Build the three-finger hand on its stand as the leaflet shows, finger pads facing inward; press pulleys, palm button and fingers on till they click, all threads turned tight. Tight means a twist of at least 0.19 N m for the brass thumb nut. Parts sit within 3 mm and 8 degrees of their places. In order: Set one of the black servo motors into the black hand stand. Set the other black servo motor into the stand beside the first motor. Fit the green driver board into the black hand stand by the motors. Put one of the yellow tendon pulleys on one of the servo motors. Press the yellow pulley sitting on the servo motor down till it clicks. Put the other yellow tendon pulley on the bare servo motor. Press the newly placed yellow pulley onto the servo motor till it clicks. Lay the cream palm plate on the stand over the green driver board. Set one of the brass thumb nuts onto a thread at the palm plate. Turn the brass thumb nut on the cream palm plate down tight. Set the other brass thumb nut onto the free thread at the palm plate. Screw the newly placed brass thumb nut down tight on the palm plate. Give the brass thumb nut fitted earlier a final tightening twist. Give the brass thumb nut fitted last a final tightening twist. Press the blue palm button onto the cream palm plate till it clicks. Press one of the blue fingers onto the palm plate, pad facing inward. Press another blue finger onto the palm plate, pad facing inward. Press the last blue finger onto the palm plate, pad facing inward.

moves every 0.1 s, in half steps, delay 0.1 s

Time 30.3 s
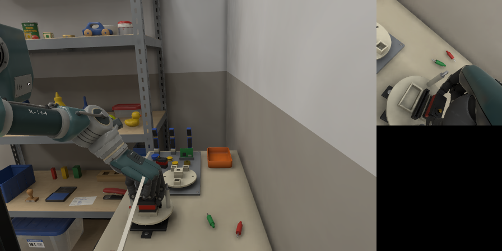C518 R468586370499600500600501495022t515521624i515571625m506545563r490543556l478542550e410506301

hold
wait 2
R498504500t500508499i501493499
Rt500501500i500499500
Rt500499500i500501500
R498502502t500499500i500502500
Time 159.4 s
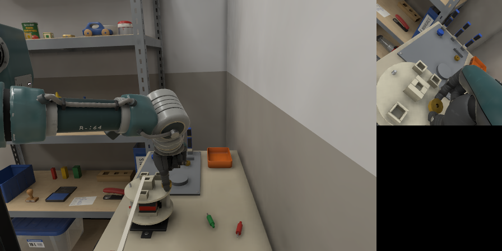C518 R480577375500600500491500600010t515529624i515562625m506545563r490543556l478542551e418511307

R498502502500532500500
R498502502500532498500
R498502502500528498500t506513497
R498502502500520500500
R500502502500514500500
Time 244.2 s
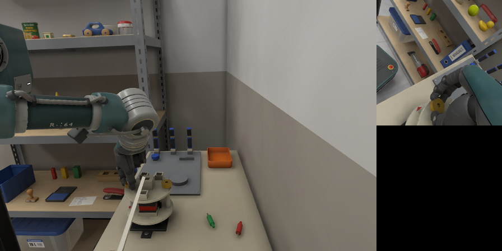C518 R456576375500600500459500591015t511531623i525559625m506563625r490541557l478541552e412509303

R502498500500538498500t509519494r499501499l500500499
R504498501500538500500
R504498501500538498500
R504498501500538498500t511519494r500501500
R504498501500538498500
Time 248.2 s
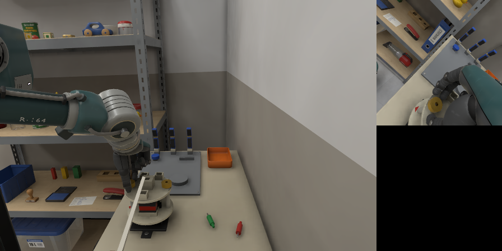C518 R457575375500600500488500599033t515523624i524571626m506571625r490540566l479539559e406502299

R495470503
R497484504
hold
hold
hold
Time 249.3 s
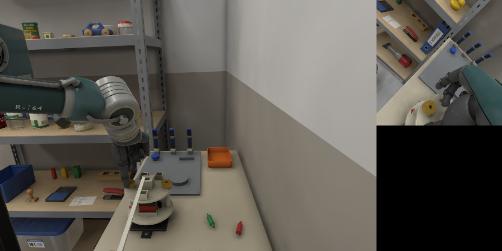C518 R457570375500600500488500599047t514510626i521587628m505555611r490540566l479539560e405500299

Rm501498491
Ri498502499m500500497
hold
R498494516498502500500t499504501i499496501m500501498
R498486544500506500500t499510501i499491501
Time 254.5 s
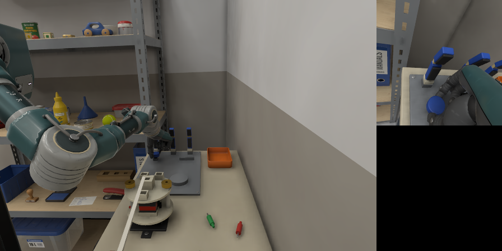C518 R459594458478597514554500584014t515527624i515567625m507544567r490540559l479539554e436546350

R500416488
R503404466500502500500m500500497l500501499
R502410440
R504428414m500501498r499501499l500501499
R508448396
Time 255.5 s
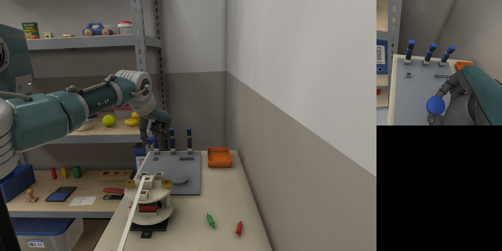C518 R464565417479597514555500584014t515527624i515567625m507545563r490543556l478542551e427524318

R510498382
R510500382
R510502388
R508502400
R505508418
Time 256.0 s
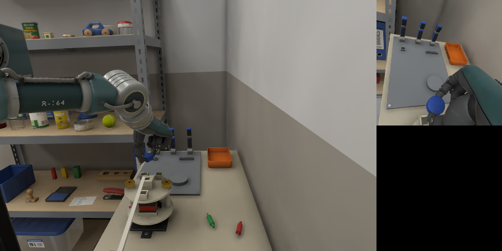C518 R467565386479597514555500584014t515527624i515567625m507545563r490543556l478542550e410507302

R504514440
R501514464498502500500
hold
R498502500
hold
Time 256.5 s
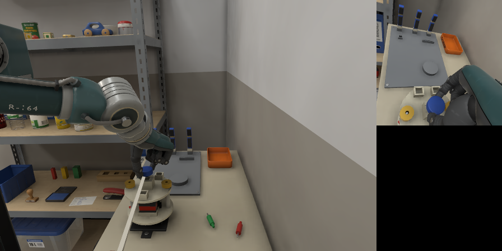C518 R468568374479597514555500583014t515527624i515567625m507545563r490543556l478542550e404500298

hold
hold
R497502504500500498500
R497504506
R495504503500500498500
R496504501
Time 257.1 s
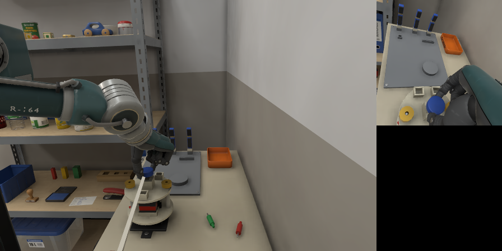C518 R469568375479597514555500583014t515527624i515567625m507545563r490543556l478542550e405500298

R498506502
R498508502
R498508502
R498508502
R497510504
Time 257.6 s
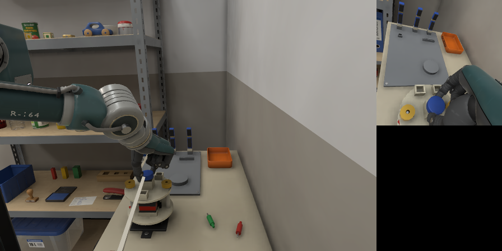C518 R469571375480597514555499583014t515527624i515567625m507545563r490543556l478542550e405500298

R497510504
R498512502
R498514502
hold
hold
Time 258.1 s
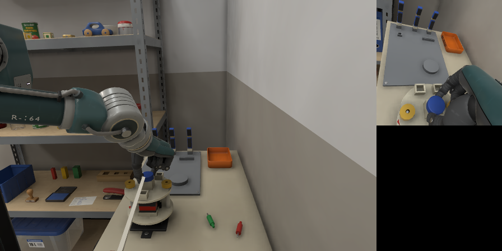C518 R469572375480597515556499583014t516526624i516566625m507545563r490543556l478542550e405501299

Rt501509498i501491498
R496510501t499500500i500499500
R496508501t500499500i500501500
R496506501t500499500i500502500
Rt500498500i500502500
R496502501t500498500i500502500
R495498503t500495500i500505500m500499504r500498504l500499503
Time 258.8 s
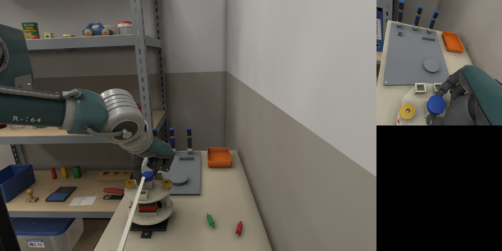C518 R469573375480597514555499583019t515523624i516570625m507545563r490543556l478542550e405501299

R497494504i499505500m500499506
R498486502i499503500m500500506r500498507l501498506
R497476504t500499500m500500506l501499503
R496454512t500501500i500499500m500500505r500500504
R498438526m500499504r500500502l500500502
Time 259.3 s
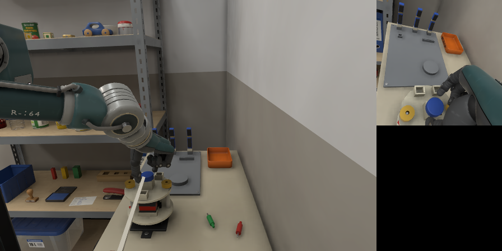C518 R469569375480597514555499583025t515519624i515574625m507544571r490540563l479540556e405500299

R502450561501496496500r500500502
R504474600501490492500r500500502e549552527
R508490620503484490500l500500502
R509496624506480487500
R505500622506480485500
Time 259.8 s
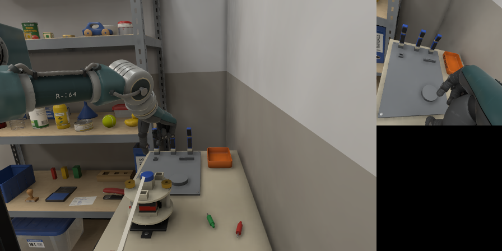C518 R470560397484598514548495588023t515520624i515574625m507543574r490541566l478540559e413509304

R504498618506478485500
R504498618508476483500
R505500620510476483500e557548573
R505500620510478483500e554542578
R508500618510478485500e549538582
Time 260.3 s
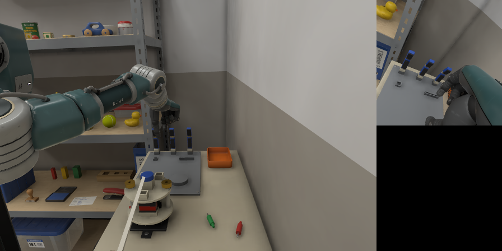C518 R472560426494598519529484594023t515520624i515574625m507543574r490541566l478540559e430526322

R506500618512478488500e544534587
R506500618512480488500
R506500614510484489500
R506506604507488491500
R502524575
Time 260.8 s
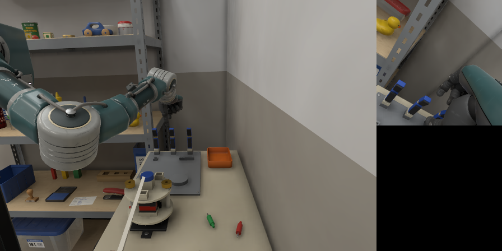C518 R475561460500596528507472596023t515520624i515574625m507543574r490541566l478540559e442534347

R500540540
R498532514500500498500
R497512504
hold
hold
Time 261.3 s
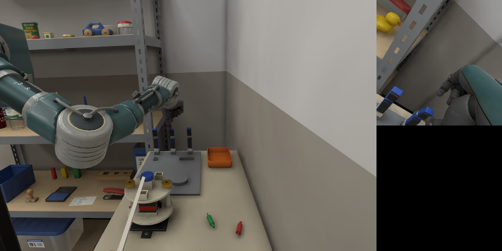C518 R475567468502596529505470595023t515520624i515574625m507543574r490541566l478540559e444538356

R498514500
R498528500
R498530500
R498524500
R496514499
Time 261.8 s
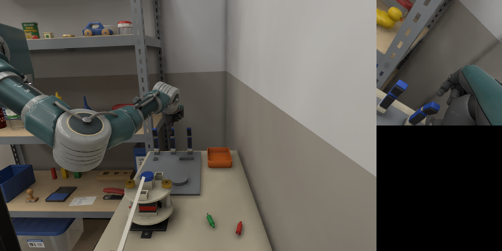C518 R476572468502596530505470595023t515520624i515574625m507543574r490541566l478540559e442540356

R496504501
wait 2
Rt500505500i500495500
hold
Ri500495500
Rt500504500i500495500
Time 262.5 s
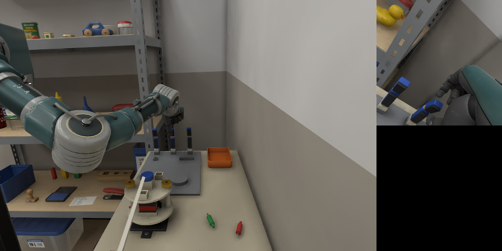C518 R475573468502596530505470595018t515524624i515570625m507543574r490541566l478540559e442541356

Ri500495500
Rt499504500i500495500
Rt499504500i500495500
Rt500504500i501494500
Rt500504500i501494500
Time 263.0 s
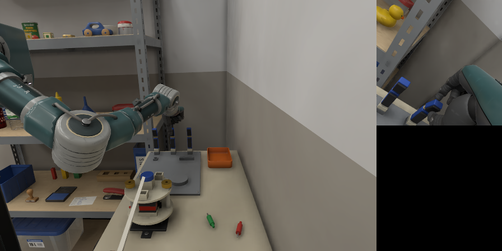C518 R475573468502596530505470595010t515528624i515564626m507543574r490541566l478540559e442541356

Rt500504500i501494500
Rt500500499i500498500
Rt500504499i500495498r500500499
Rt501509497i501491496m500500497r500500497l501500498
hold
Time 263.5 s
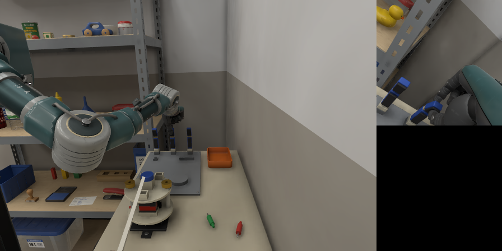C518 R475573468502595530505470595005t515531624i516558626m507543574r490541566l478540559e442541356

R498496502t501510498m500500497r500500497l501501497
R498492502t501509498i501492498m500500497r500500497
R498482502m500500497r500500497l500500498
R496474501m500500497r500500497l500500498
R496458499
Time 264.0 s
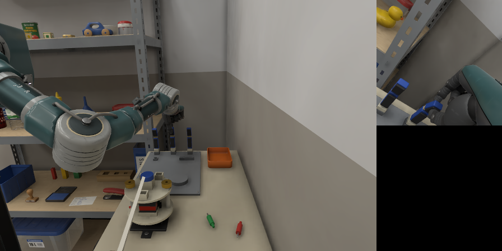C518 R475571468502596530505470595003t515532624i516558626m507543569r490541561l479540556e442540356

R497436495m500500497r500501497l500501498
R497418479
R494412453m500500497r500501498l500501498e508458457
R494422424502500502500e497458433
R493438404m500501498r499501498l500501498
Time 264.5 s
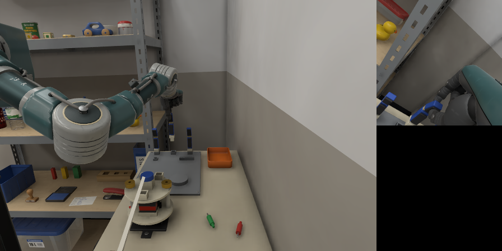C518 R475557465502596529505470595003t515532624i516558626m507543565r490541558l478541553e445533351

R493460392
R493474388
R494486386
R492492384
R492496384498500500500
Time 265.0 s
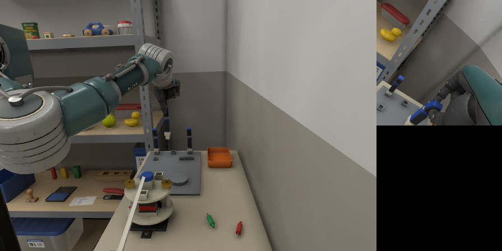C518 R475544434502595530505470595004t515532624i516558626m507545563r490542556l478542551e436525328

R494500384
R494500384
R494500382e430442434
R493502390
R494504400
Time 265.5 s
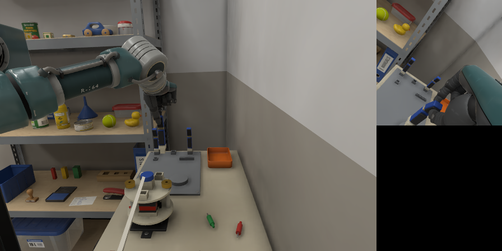C518 R474543405502595530505470595004t515532624i516558626m507545563r490542556l478542551e418514307

R495510421
R498514443
R496514467
R498506488
R498500498
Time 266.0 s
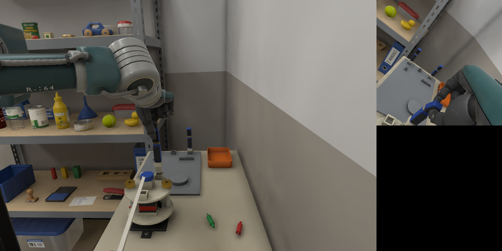C518 R473546383502595530505470595004t515532624i516558626m507545563r490542556l478542551e407503300

hold
hold
R496500501500502500500
hold
R495502503502502498500
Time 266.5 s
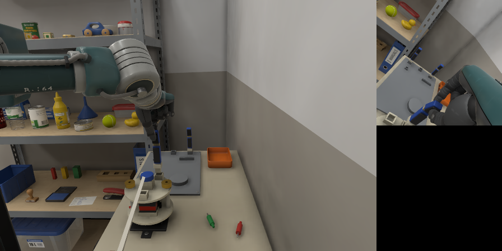C518 R474547382502595530506470595004t515532624i516558626m507545563r490542556l478542551e407503300

R497504504
R498504502
R498504502
R497506504
R497506504
